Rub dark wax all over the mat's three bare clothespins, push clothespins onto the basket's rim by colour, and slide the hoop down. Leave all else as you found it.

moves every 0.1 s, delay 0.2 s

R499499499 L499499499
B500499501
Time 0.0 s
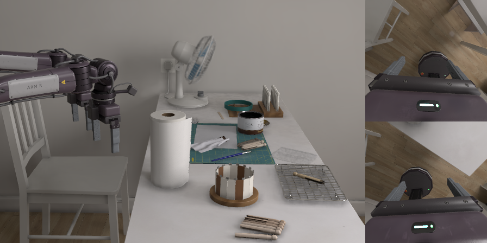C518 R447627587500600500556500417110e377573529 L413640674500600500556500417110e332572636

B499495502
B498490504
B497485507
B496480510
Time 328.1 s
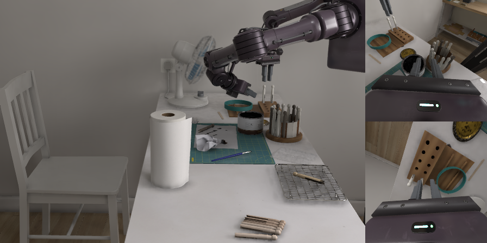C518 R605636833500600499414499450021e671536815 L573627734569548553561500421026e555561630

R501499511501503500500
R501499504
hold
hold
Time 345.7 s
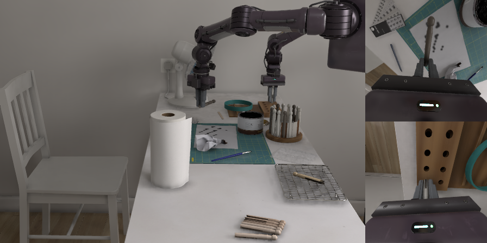C518 R615665845500600499401500488012e670554814 L522644747500600500578500437011e557549686

R501466498
R501455497
R502450498e507473503
R501450497500499500500
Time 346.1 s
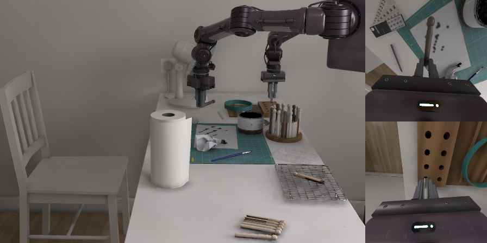C518 R615658845500600499401500487012e673550816 L522644747500600500578500437011e557549685

R501458492500497500500
R501469485499493500500
R501482473500487500500
R501491461500482500500
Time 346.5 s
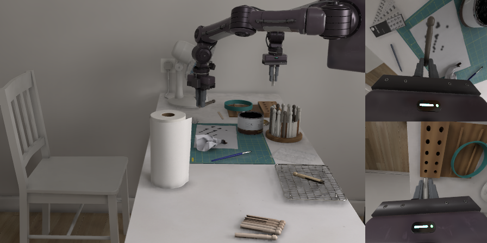C518 R615637843499600499401499485012e680539817 L522644747500600500578500437011e557549685

R501496451500478500500
R500499446500475500500
R500499445500474500500
R500499445500474500500e491494498
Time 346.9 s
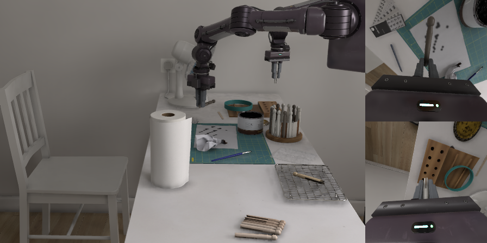C518 R615632831500600499406499465012e684535817 L522644747500600500578500437011e557549685

R501500445500474500500
R501500445500475500500
R501499446500475500500
R501499446500474500500
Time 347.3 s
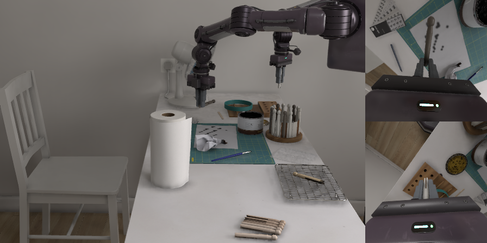C518 R615632804500600500432500427012e682533817 L522644747500600500578500437011e557549686

R501499445499474500500
R501499445499474500500e469495490
R501500445500474500500
R501500446500475500500
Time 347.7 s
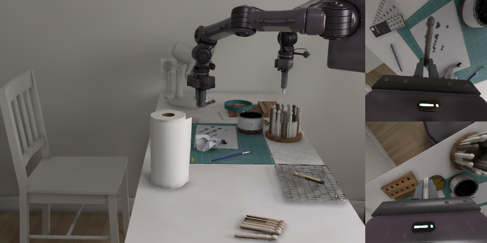C518 R615632780500600500465500406012e673532815 L522644747500600500578500437011e557549686

R501499446500475500500
R501499446500474501500
R501499446500474500500
R501499446500475500500
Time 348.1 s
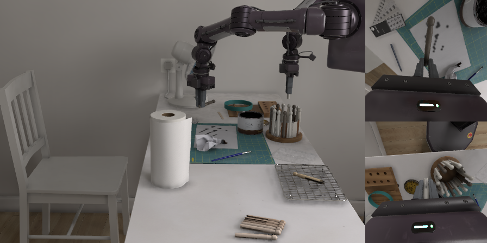C518 R615632756500600500505500400012e656531807 L522644747500600500578500437011e557549686

R501500450500477500500e465499468
R501500457500480500500e471498469
R501499469499485500500
R502499481499491500500
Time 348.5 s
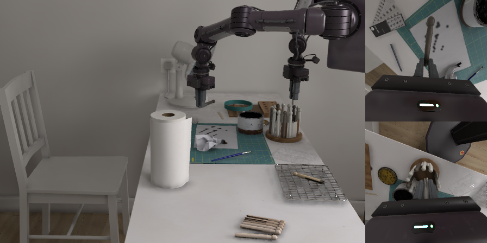C518 R616632732500600501542500409012e639531794 L522644747500600500578500437011e557549686

R501499492500496501500
hold
hold
hold
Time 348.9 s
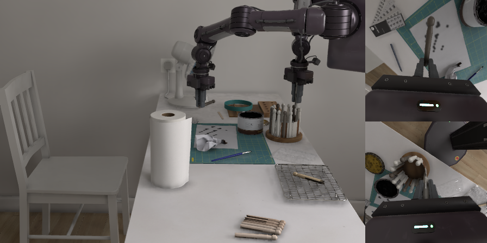C518 R615632722500600500556500417012e633531786 L522644747500600500578500437011e557549686

R502500500
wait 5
R501500501
R501500502
hold
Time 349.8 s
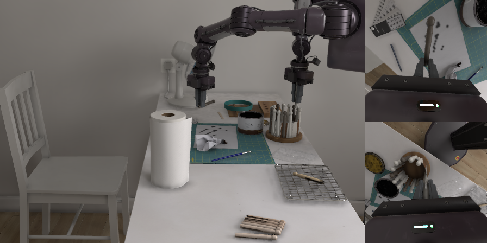C518 R615632723499600500556501417012e633531786 L522644747500600500578500437011e557549686

hold
hold
R502504500
R503511500
R502520500
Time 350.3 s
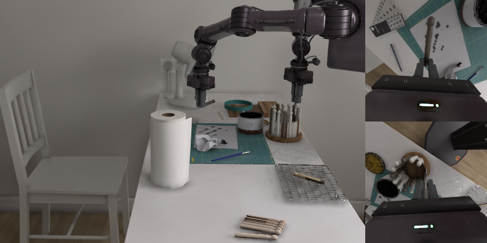C518 R615632723499600500556501417012e633531786 L522644747500600500578500437011e557549686

R501526500
R501525500
R501520500
R502515500
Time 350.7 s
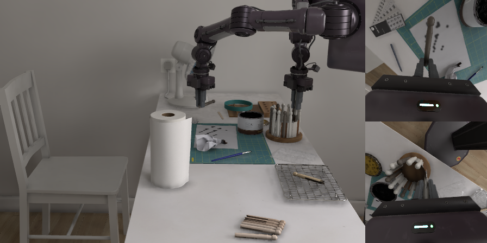C518 R616640723500600500556500417012e631536785 L522644747500600500578500437011e557549686

R503513501500500500500
R502514501
R501518502
R501517502
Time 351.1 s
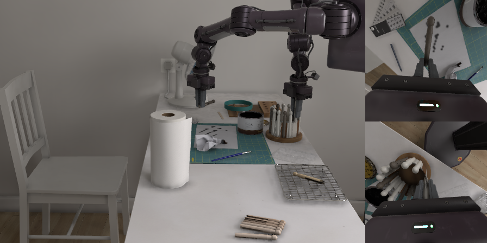C518 R616647723500600500556500417012e630541785 L522644747500600500578500437011e557549686

R502514502
R502509502
hold
R501504502
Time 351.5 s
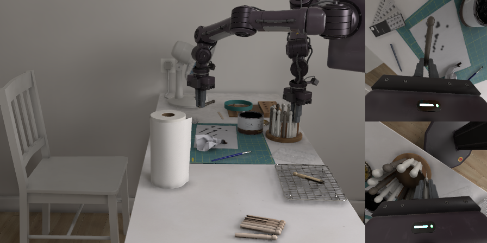C518 R616653723500600500556500417012e630544784 L522644747500600500578500437011e557549686

hold
hold
R501505501
R501509500
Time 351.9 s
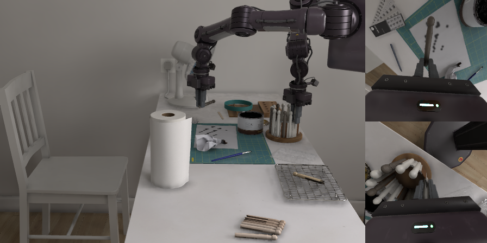C518 R616654723500600500556500417012e630545784 L522644747500600500578500437011e557549686

R501514500
R501517501
R502518501
R502518501
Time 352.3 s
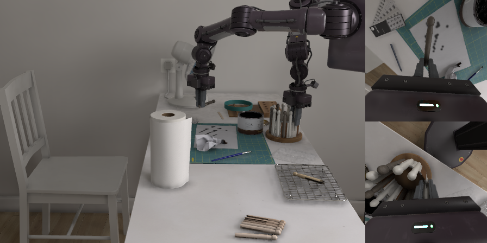C518 R616656723500600500556500417012e629546783 L522644747500600500578500437011e557549686

R502515501
R501511501
R501508501
hold
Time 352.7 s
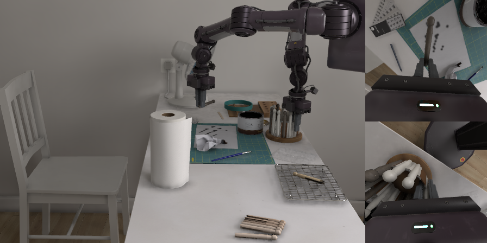C518 R616661723500600500556500417012e629550782 L522644747500600500578500437011e557549686

hold
R501504500
R501500500500500500510
R501499500500500500509
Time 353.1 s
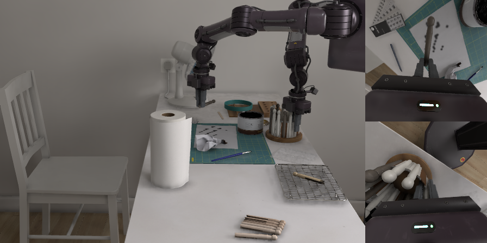C518 R616662723499600500556500417012e629550782 L522644747500600500578500437011e557549686

hold
hold
R501498499
R501492499
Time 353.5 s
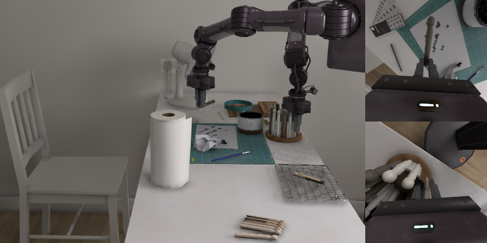C518 R616662723499600500556500417021e629550782 L522644747500600500578500437011e557549686

R501483500
R502468501
R501457500e505471507
R501455500500501500500e506469506
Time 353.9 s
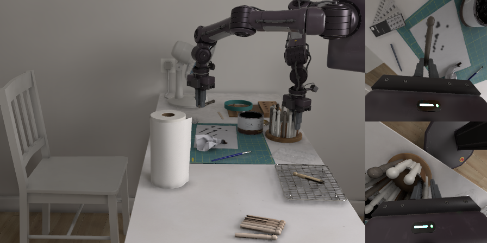C518 R616659723500600500556500417021e629548783 L522644747500600500578500437011e557549686

R500460502500504501500 L503499499
R497470505498511502500 L508499499502501498500
R493478510496519504500 L516498499504502495500
R489480515494529505500 L529497498508503490500
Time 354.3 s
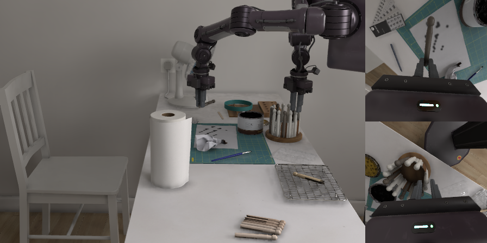C518 R616639723499600500554501416021e632535786 L522644747500600500578500437011e557548686

R486479519491537506500 L541496496513504484500
R485478520489542506500 L551494495517505480500
R484477521487543505500 L558492495519506479500
R483476521485543503500e541503528 L560491495520506478500
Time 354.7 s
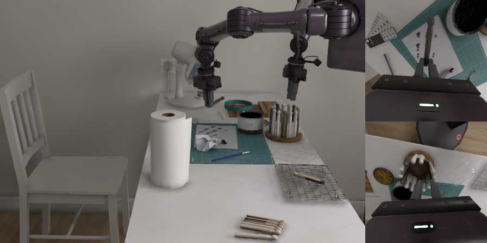C518 R610630730490599493515494401021e643533798 L534643746515598512575496433011e552550673

R483476522483542502500e541503523 L560490496521506478500
R483476522482542501500 L559489496522505479500
R484476522481541500500 L557489495521504480500
R486478519482536500500 L548490494518504482500e508517474
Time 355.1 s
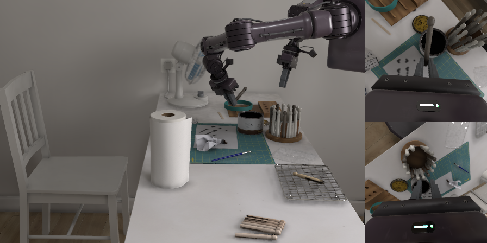C518 R603619739476595482452472417021e661534810 L559639744547581536567494426011e551558651

R488482516484530499500 L538491495515503486500e507511481
R491488511488520499500 L525494497510502491500e505509490
R495493507493512499500 L513498499505501495500
R498496503497506500500 L505499500502500498500
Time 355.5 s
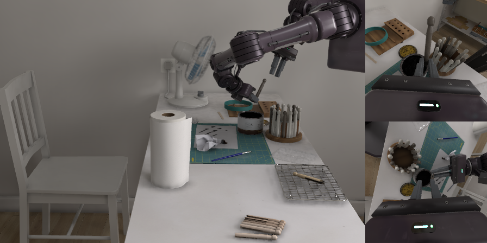C518 R597610747464590474420456459021e676538816 L578635742566556550562498421011e554565637

hold
hold
hold
hold
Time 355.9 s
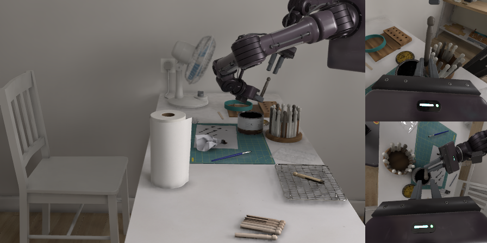C518 R594608750461587472414454478021e678539817 L583635741570548553561500421011e555567636

hold
R501500500
L501499501
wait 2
L501500500
hold
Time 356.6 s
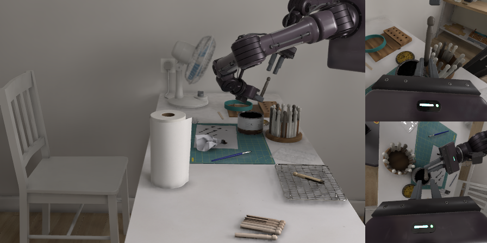C518 R594608750461587472414454478021e678539817 L583634742570548553561500421011e555567636

R501500499500499500500
R498506497502496501500
R495513494504494501500
R491520491503496501500
R488527490
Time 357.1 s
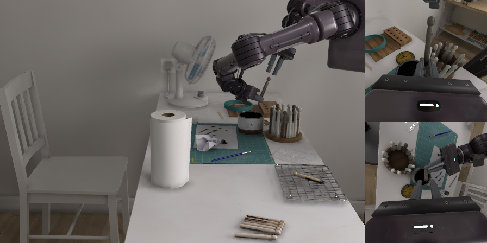C518 R594609750461588472415454475021e677539817 L583635742570548553561500421011e555567636

R487533489e477515494
R486534489e478515493
R488529490
R492522492
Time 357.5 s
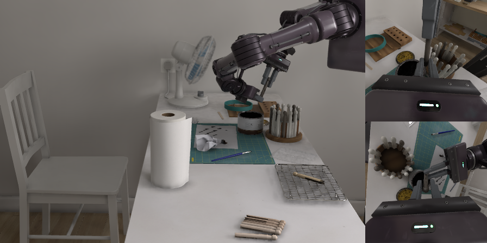C518 R587623745462588473416454470021e668544814 L583635742570548553561500421011e555567636

R496513496
R499506498500500500479
R500501499
hold
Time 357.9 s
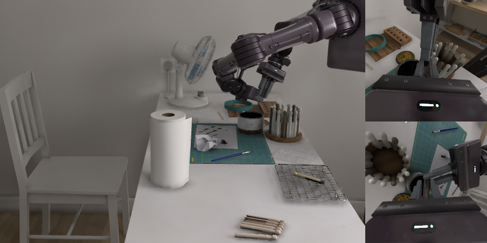C518 R584631742462588473416454470021e662550812 L583635742569548553561500421011e555567636

hold
hold
hold
L502497501501500500515
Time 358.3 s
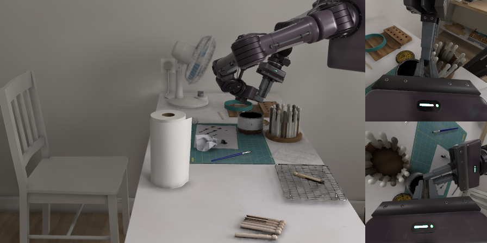C518 R584631742462588473416454470013e662550812 L583635741569548553561500421011e555567636

hold
hold
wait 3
L501500499
L498497497
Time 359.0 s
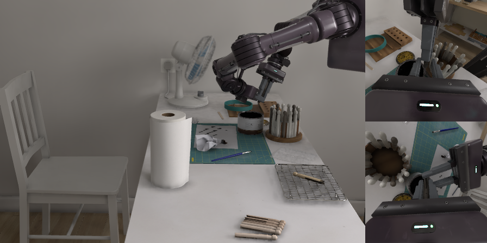C518 R584632742462588473416454470013e662550811 L583634742569548554561500421026e555567636

R502499500 L493494493
R504499499500502499500 L483487486
R509500497500506497500 L476482481
R519500492500512491500 L481485484
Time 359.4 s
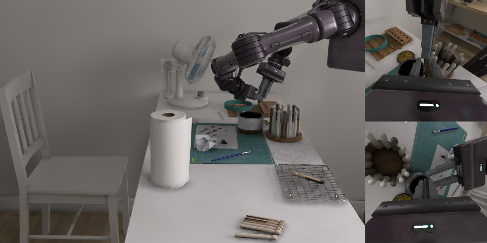C518 R584632742462588473416455471013e662550811 L581633739570548554561500421026e555566635

R530500488499519486500 L490492490
R541500484500527482500e478496488 L497496496
R549500481502533479500e468495480
R550500480505535479500e461488475
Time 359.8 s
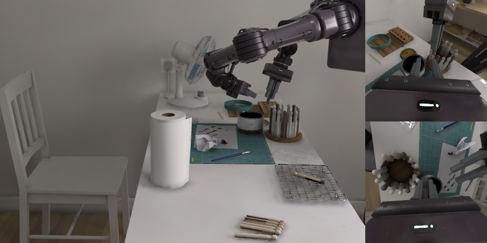C518 R594632738471593480405469492013e659550810 L573627734569548554561500421026e555561631

R547499481506534481500e461472470 Le499499503
R539499486506527485500e468467471 L501500499
R528499491505520490500e478472475
R517500495503511495500e488481484
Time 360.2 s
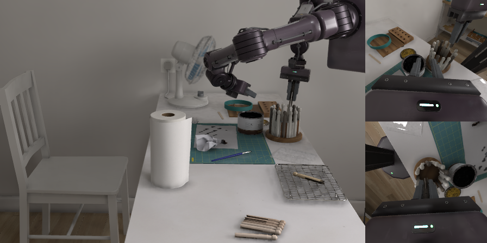C518 R612632730490599494407493536013e643543800 L573627734570548554561500421026e555561631

R508500498501504498500e496489494
Re499495498
hold
R501500500
